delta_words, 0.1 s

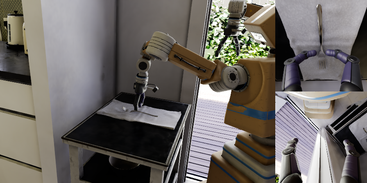R 482 193 1172, 0 100 0, -91 0 -42, 126, tips 0 -74 146, 0 74 147. L 28 475 1055, -5 100 2, -33 0 -94, 22, tips 0 20 130, 0 -19 131. Camera 1182, 2 34 94, 100 -5 0

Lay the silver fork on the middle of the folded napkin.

R right 0 L right 6 up 33 near 4 tipaway 0 close 1t500500499i500500500
